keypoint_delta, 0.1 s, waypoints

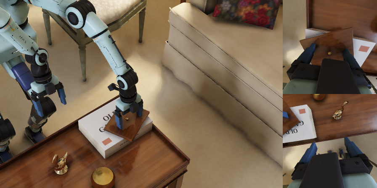R -281 1427 1157, 19 94 -29, -76 -5 -65, 94. L 22 1540 1195, 7 99 -8, -77 0 -64, 94. Camera 2062, 3 76 65, 100 -5 0

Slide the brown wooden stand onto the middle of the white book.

R500500500500500500500500500 L483515501488499512506500486
